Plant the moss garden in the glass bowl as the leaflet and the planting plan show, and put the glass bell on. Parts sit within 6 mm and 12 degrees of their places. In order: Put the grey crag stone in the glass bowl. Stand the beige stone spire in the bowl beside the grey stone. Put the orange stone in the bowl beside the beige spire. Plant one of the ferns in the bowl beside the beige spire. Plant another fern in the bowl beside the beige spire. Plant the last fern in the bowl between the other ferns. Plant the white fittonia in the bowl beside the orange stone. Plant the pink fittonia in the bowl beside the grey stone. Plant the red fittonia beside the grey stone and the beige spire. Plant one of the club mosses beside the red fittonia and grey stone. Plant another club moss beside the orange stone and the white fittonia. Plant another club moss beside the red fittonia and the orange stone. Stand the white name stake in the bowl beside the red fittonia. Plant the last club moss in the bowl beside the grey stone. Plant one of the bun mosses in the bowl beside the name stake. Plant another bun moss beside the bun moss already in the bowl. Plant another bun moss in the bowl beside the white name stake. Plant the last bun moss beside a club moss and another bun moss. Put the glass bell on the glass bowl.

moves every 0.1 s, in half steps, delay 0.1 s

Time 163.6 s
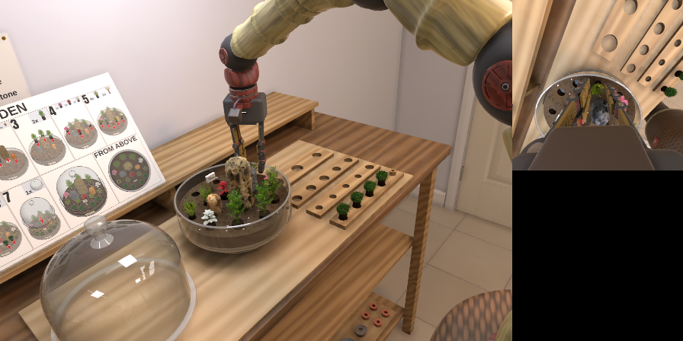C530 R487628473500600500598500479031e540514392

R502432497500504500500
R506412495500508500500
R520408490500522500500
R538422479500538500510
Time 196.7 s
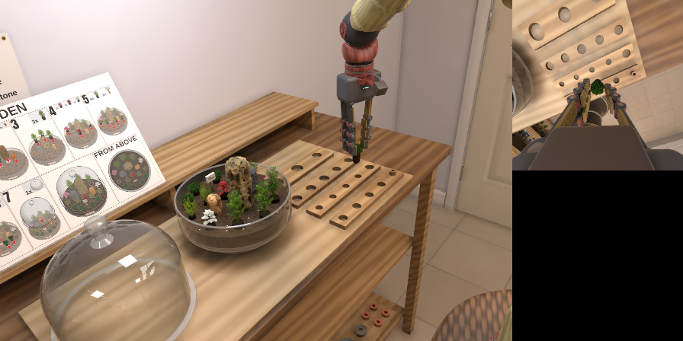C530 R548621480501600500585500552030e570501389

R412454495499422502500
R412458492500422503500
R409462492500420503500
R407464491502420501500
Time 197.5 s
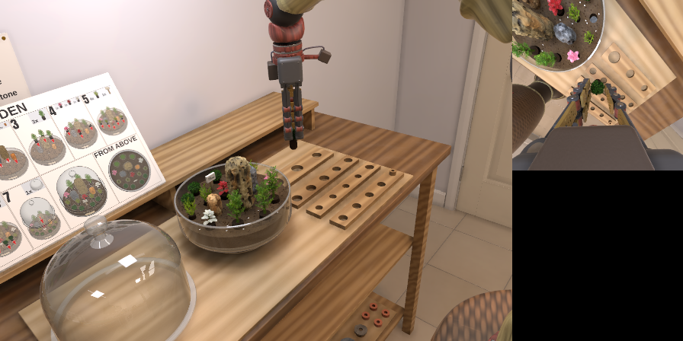C530 R509607478501600500484500599030e553504389

R407486491500416503500
R409494492500416503500
R410504493502416501500
R413518493502418501500
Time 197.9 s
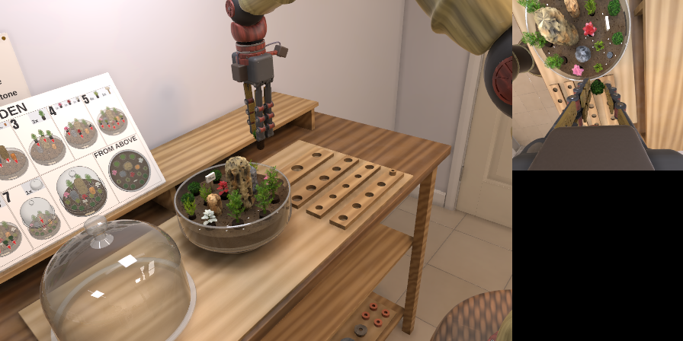C530 R489606477501600500430501571030e543509391

R426532493500426503500
R445542494500438503500
R468542496500456503500
R485536497500472503500
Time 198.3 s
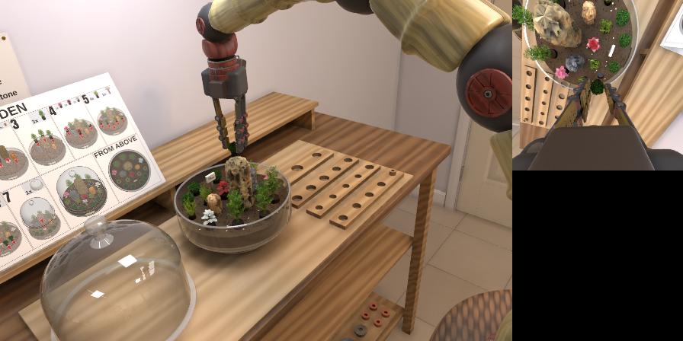C530 R476615477501600500405501533030e535516394

R495526496502484501500
R499520494500492500500
hold
R501502498
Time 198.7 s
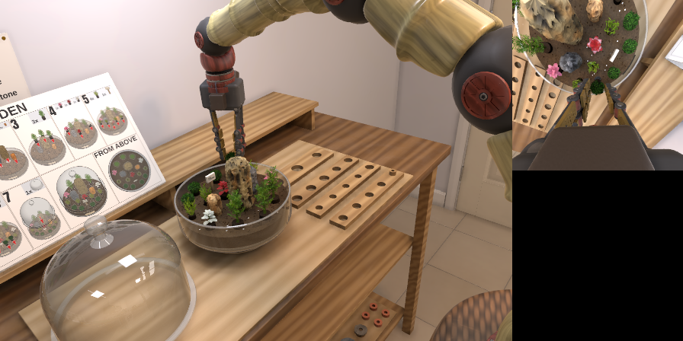C530 R475620476500600499403500525030e534518395

R501496498502500501500
hold
hold
R502508497
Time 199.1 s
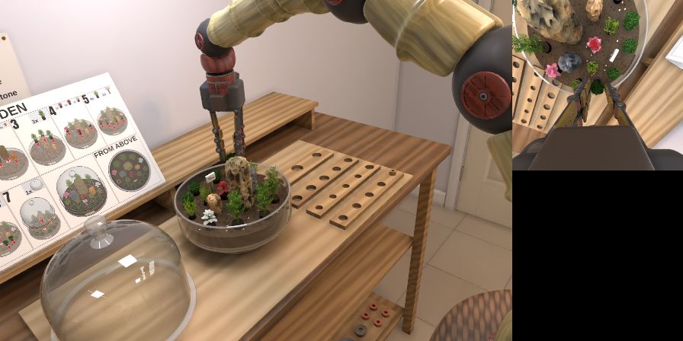C530 R475620476500600500403500525030e535518395

R501522498
R502528497
R502524497
R502518497
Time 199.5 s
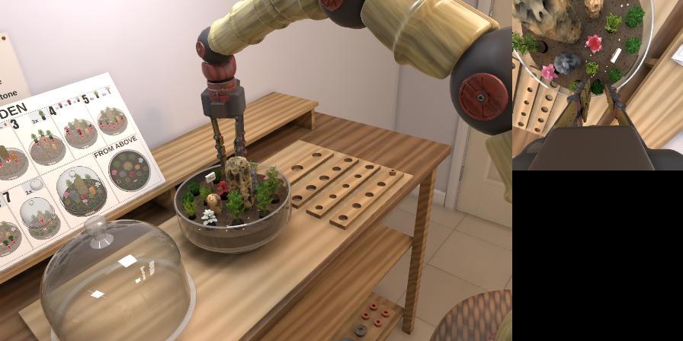C530 R475626477500600500403500525030e534520396

R502514497
R501510498
R501508498500500500510
R501504498500500500506
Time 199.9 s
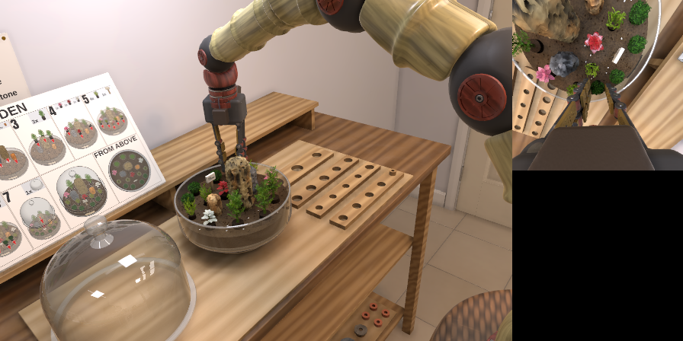C530 R475629477500600500403500525030e533522397

hold
hold
R501496496
hold
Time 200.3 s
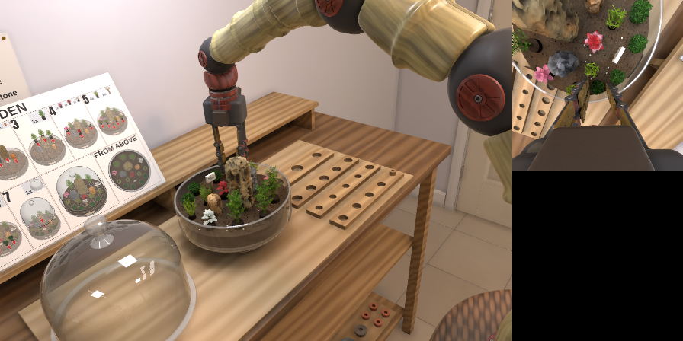C530 R475630477500600500403500525036e533522397

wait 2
R502482497
R502462497
R499434494
R497416488
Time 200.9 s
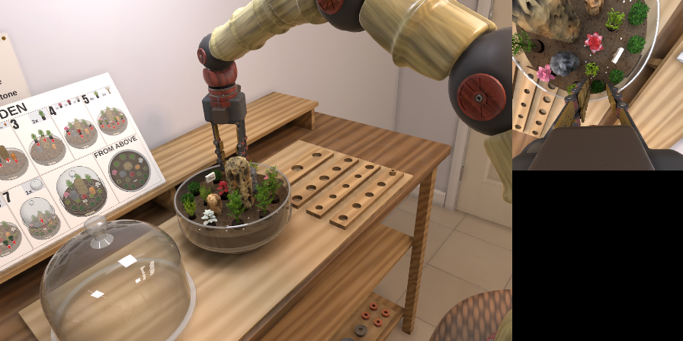C530 R475625477500600500403500525036e534519395

R485404469
R472406447501500498522
R457416426
R448430412
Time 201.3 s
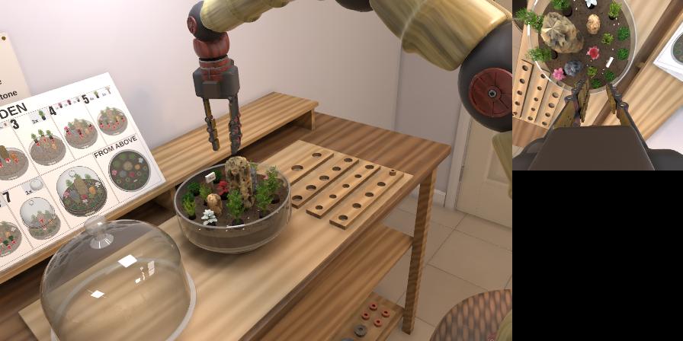C530 R471606469500600501403500525036e535510386

R443444406
R443454403
R442464400
R440470396
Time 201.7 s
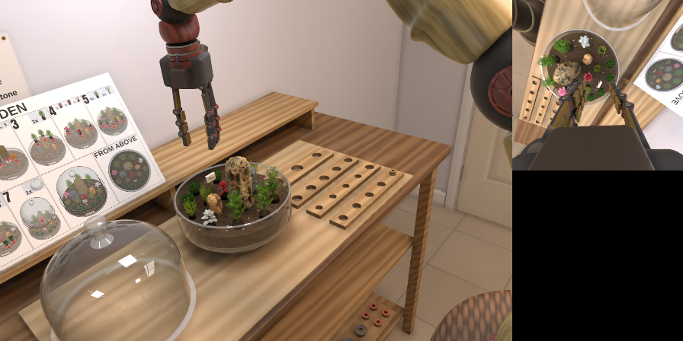C530 R458596450500600501403500525057e532504375

R438474395
R438480395
R438484395
R438488395
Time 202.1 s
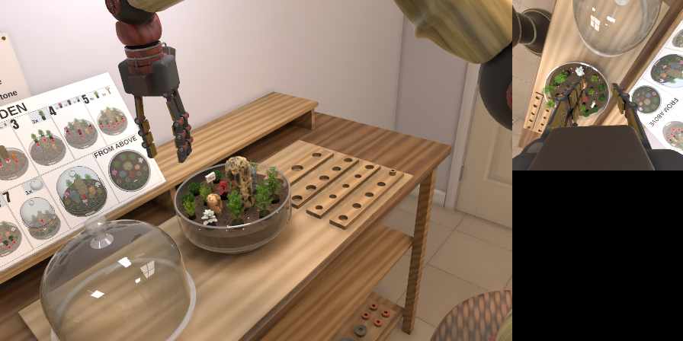C530 R445591428500600501403500525058e528501365

R438492395
R440496396
R444500404
R452502417
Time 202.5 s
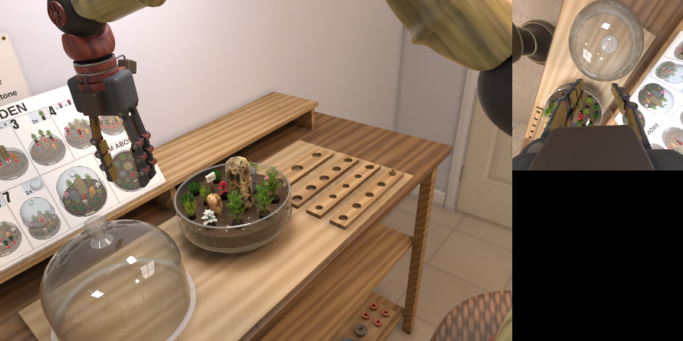C530 R431590406501600501403500525058e523501356

R464506438
R475508457
R487508473
R493506485
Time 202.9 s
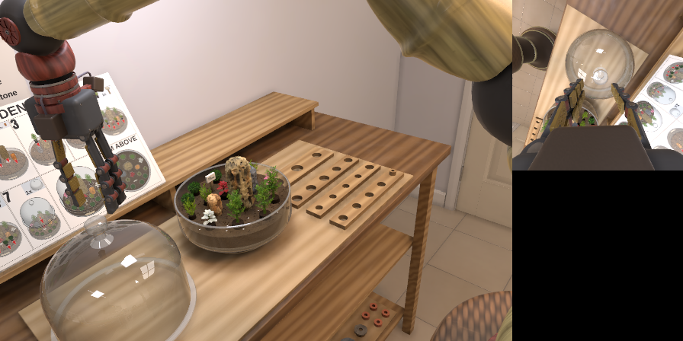C530 R423592393501600501403500525058e519503353

R500504493
hold
hold
hold
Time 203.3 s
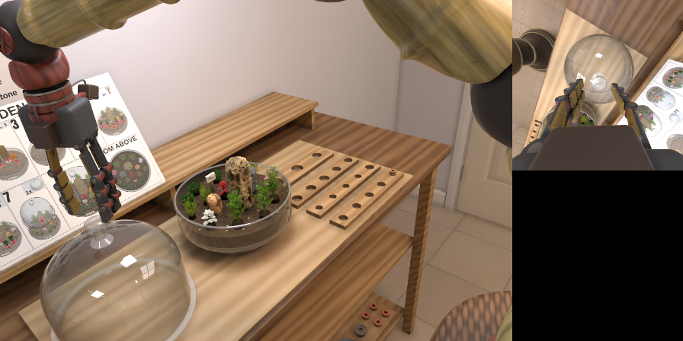C530 R422594392500600501403500525058e519503352

hold
R503496502
R504496505
hold
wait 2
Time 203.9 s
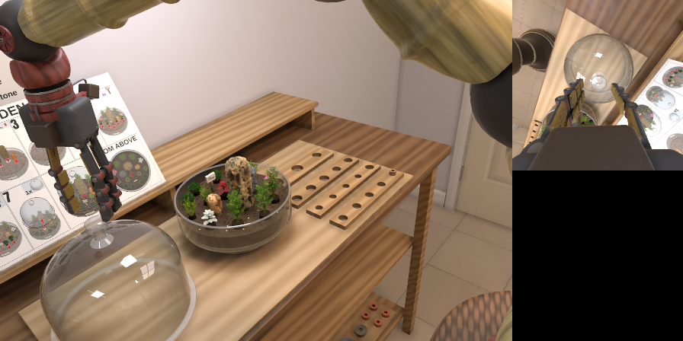C530 R422594393500600500403500525058e519503353

R502510501
R497522500
R498536499
R500538500
R504534501
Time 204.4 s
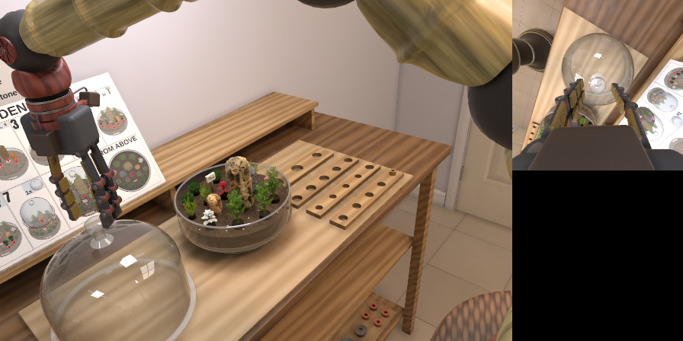C530 R422599392500600500403500525058e517505353

R503522502
R504510501
hold
hold
